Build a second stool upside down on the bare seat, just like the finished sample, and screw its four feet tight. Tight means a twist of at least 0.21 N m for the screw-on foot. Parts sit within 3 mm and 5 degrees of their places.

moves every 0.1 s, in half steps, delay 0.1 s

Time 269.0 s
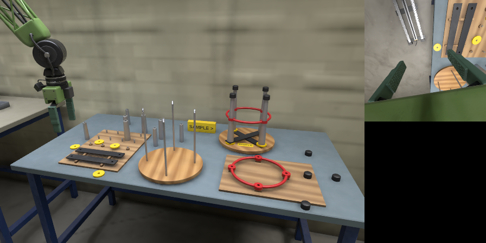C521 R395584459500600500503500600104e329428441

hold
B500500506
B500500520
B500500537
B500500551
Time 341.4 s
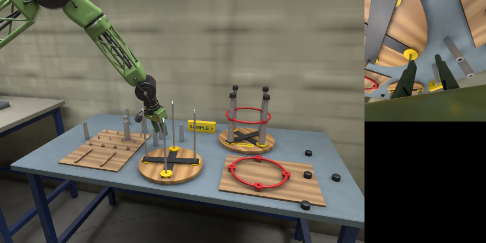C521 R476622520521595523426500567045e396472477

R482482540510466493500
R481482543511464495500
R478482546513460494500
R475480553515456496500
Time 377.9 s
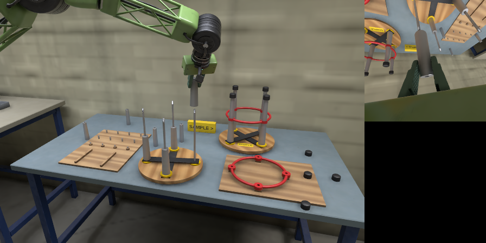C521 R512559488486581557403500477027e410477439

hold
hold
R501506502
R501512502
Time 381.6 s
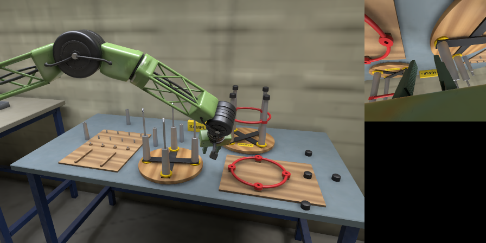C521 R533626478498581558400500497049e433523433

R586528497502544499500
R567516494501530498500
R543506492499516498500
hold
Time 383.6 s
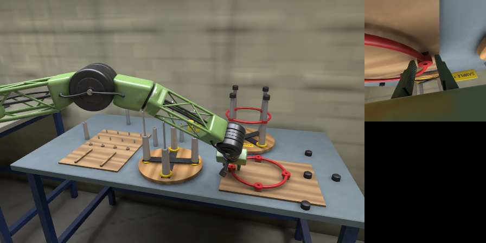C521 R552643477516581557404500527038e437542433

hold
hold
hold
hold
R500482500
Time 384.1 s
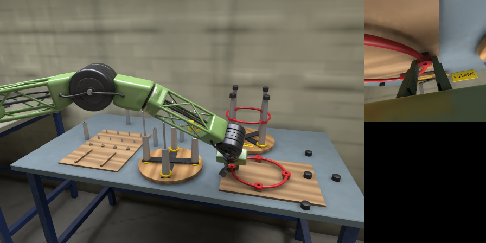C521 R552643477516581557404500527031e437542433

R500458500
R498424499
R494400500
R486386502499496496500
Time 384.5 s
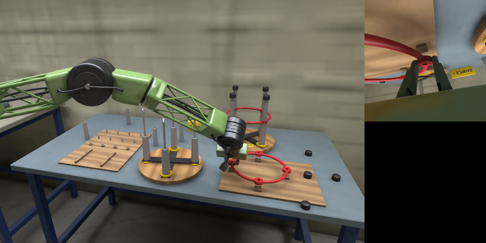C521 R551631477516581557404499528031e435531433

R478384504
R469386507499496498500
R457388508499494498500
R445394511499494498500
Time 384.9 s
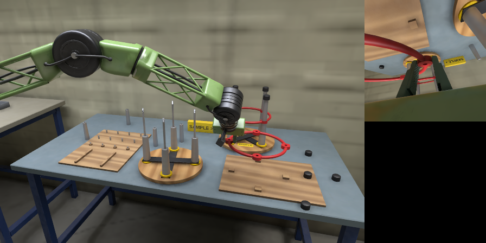C521 R545606478515581557403500525031e428509434

R435398514500496500500
R425408515500496500500
R417418515499494498500
R408428520499494498500
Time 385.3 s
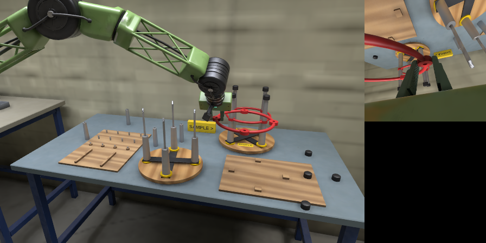C521 R530585481513580558402500522031e415483435

R400438522498494499500
R392450522498494499500
R388460523500494500500
R386474524500494500500
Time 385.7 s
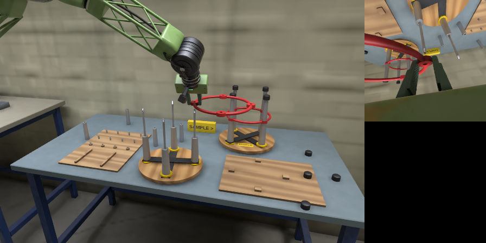C521 R510574485511581558402501518031e403466437

R384486524
R384498524499494498500
R386508522499494498500
R394522522498496501500
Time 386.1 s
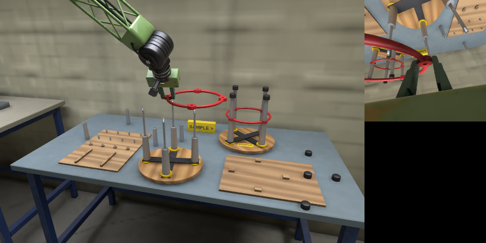C521 R481571490509580559401501514031e384447440

R404530521498496501500
R430532516
R457524508
R480512503
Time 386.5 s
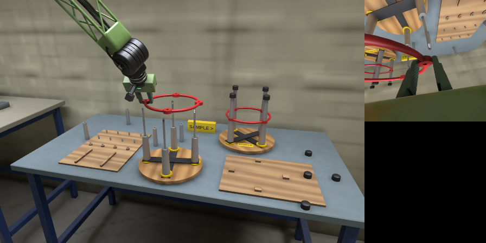C521 R463577494507581558401500513031e379442442

R494504500
hold
R500498500
hold
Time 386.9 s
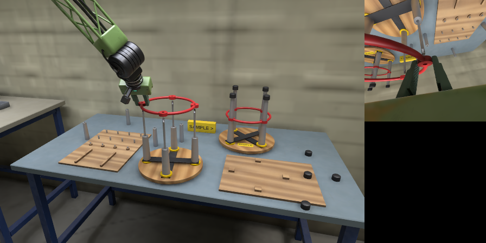C521 R461578494507581558401500512031e379442442

hold
R502504501501500496500
R502510501500500494500
R501514502501500496500
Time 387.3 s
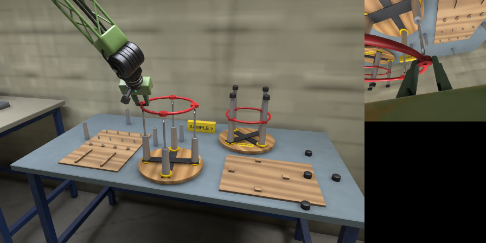C521 R461579495508581559401501512031e380443443

R500512500
R500514500
R500516500
R500522500
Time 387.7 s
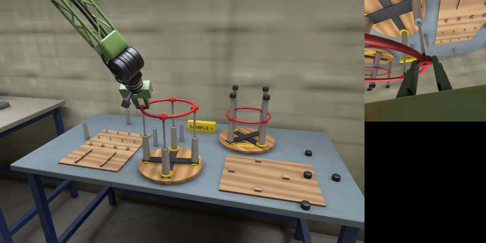C521 R461582495508580559401501512031e382445443

R499532498
R500552500
R502568499
R502576499
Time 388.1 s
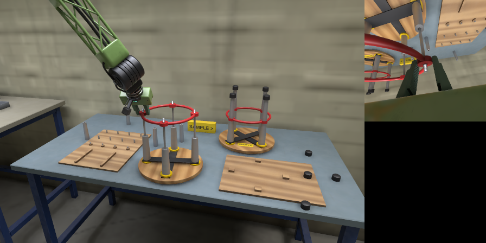C521 R461592495508580559401501512031e388451444

R500576500
R500566500
R500550500
R500532500
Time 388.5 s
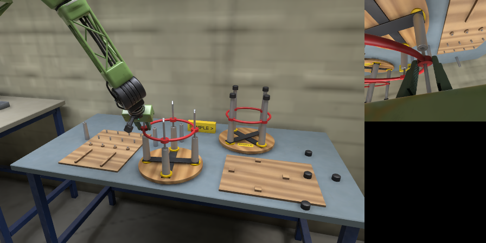C521 R461606495508580559401501512031e395458446

R500518500
R500508500
hold
hold
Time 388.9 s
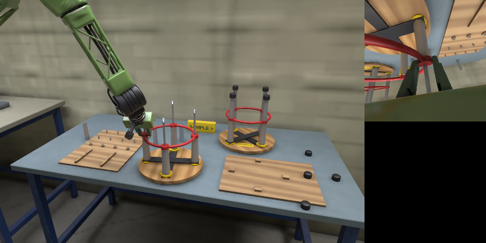C521 R461612495508580559401501512031e398462446

R502500499500500500514
R502500499500500500508
R500500500
hold
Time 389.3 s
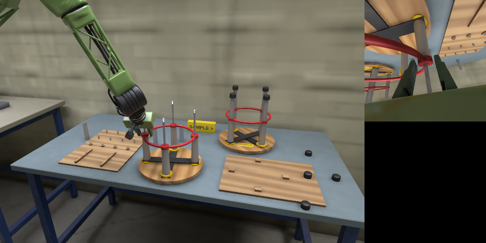C521 R461612495508580559401501512046e398462446

hold
hold
R500488500
R500468500
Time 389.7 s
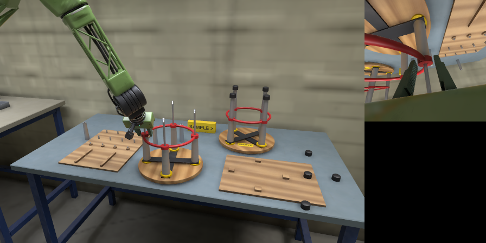C521 R461611495508580559401501512040e398462446

R500442500
R500414500
R500394500500500500503
R500388500
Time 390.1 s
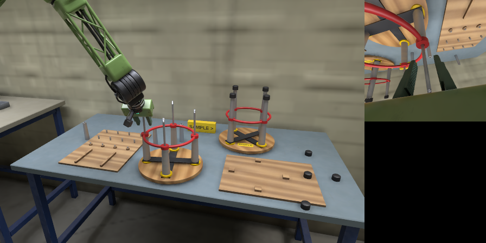C521 R461596495509580559401501512040e391454445

R495402504498500501496
R484424511494500500500
R469460523488502501500
R452502536482504503500
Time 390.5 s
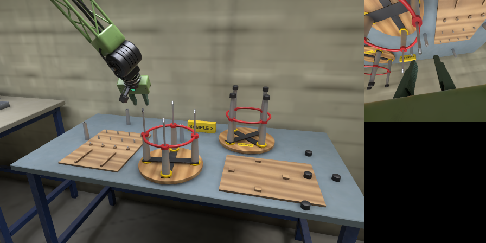C521 R459577496509582556401502513038e377441444

R442538545478504504500
R436562547474504505500
R434576546473504506500
R432580546471506506500
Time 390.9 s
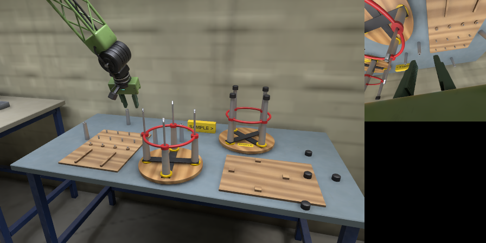C521 R444589507507592538401501516038e371440459

R436578545471506506500
R437574543473504506500
R439570542473504506500
R439562542474506505500
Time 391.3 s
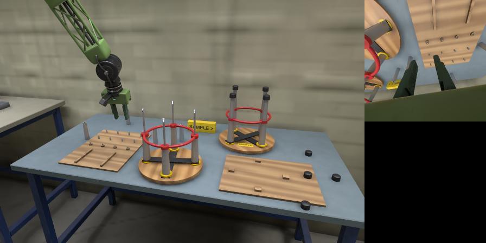C521 R431603516505598520402501519038e371444472

R437558543477506506500
R436552545479504506500
R440540544483502505500
R454520536490502503500
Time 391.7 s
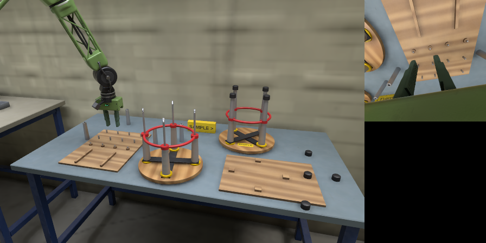C521 R415617527501600501403501523038e369452493

R472506520
R488502510
hold
R500500500
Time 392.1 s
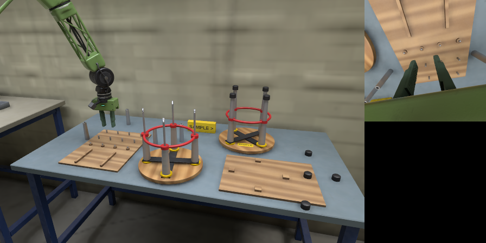C521 R412617529501600500403501523038e367453496

hold
B497501505
B490503519
B482506537
B477509550
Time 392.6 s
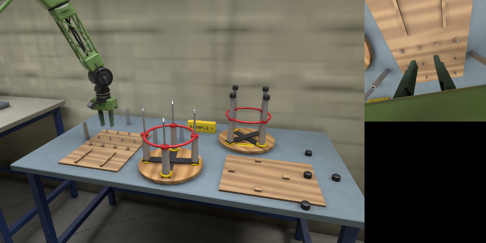C521 R404618535500600500402500519038e358453503

B475511554
B478511549
B484508536
B493504518
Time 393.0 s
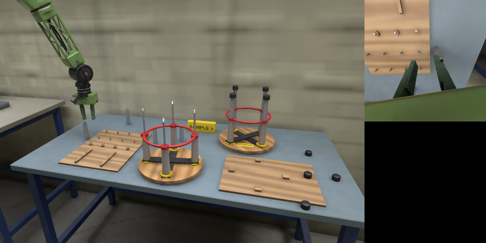C521 R372617558501600500400501504038e333453518

hold
hold
hold
hold
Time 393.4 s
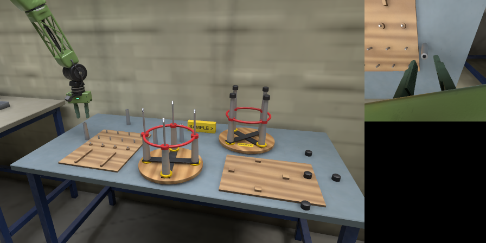C521 R369618561501600500400501502038e333453519

hold
hold
R500516500
R502534499
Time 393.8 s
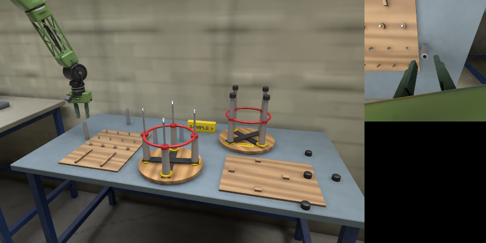C521 R369619561501600500400501502038e333454519

R502548499
R499552498
R500546500
R500534500
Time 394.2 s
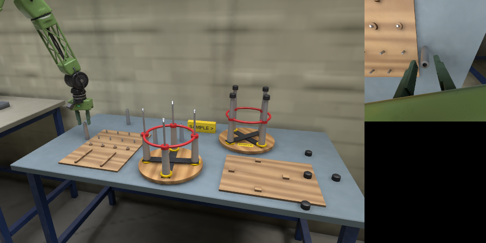C521 R370630561500600500400500502038e338461524

R499522498
R500516500
hold
hold
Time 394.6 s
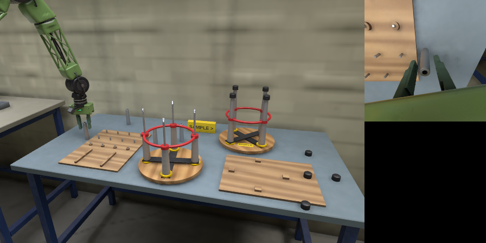C521 R369633560500600500400500502038e339464526

R500500500500500500462
hold
hold
hold
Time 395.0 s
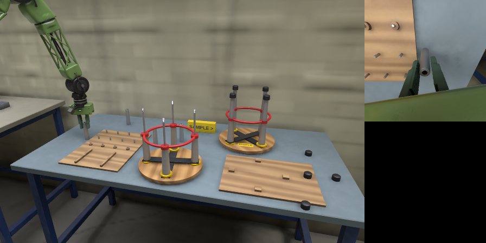C521 R369633560500600500400500502020e339464526

hold
hold
hold
hold
R500480500
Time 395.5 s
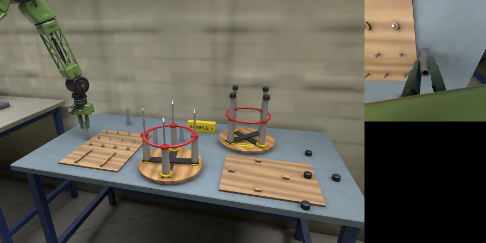C521 R369633560500600500400500502020e339464526

R505460496
R523446479
R546442464
R565436451
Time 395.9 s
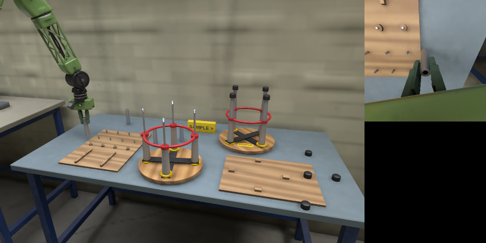C521 R373624557501600500400501502020e338458521

R575434442
R579436440
R578438439
R580438438
